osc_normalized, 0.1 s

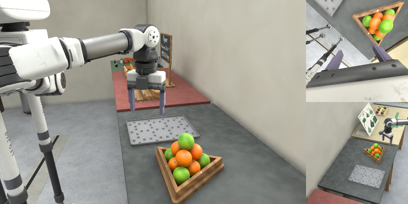R 583 -167 1050, 0 -1 -100, 89 -45 0, 90. Base. Camera 516 -804 1325, 13 92 -37, 99 -14 -2

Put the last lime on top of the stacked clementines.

done
